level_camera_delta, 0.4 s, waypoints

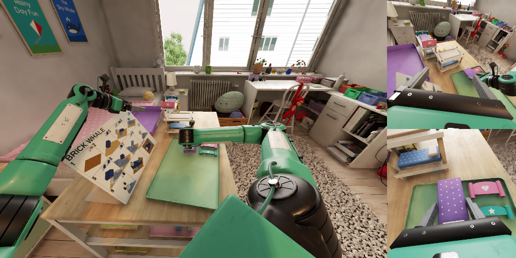R -16 515 624, 7 73 68, 100 -3 -7, 71. L -286 262 598, 55 47 69, 78 -1 -62, 110. Base. Head -45 34. Camera 581, 0 55 83, 100 0 0

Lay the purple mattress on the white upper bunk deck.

R487392536479448495490 L500500500 B500500500 E500500
